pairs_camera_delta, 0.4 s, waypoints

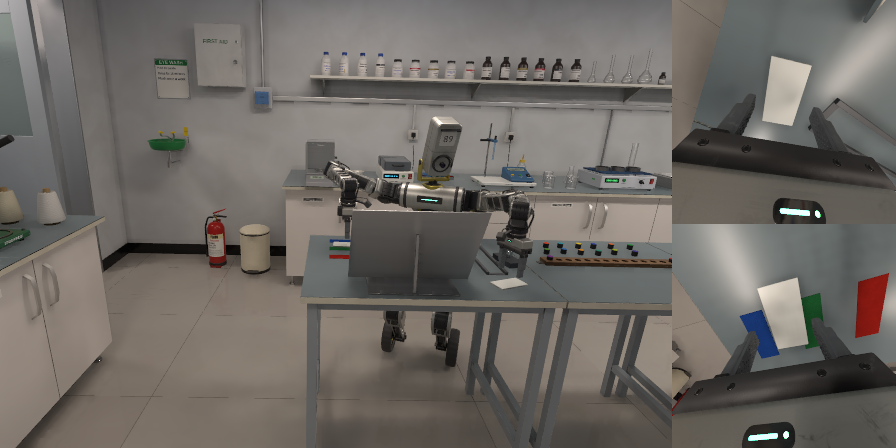R 49 37 1766, -2 96 29, -4 29 -96, 75. L 603 156 1421, -3 96 29, -36 -28 89, 76. Base. Camera 605, 3 -96 -29

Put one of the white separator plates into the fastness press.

R: position x=-2 y=+42 z=+9 rotation rx=+0.0 ry=-0.7 rz=-0.1 | L: position x=+0 y=+0 z=+0 | base forward=+0 left=+0 turn_left=+0.0
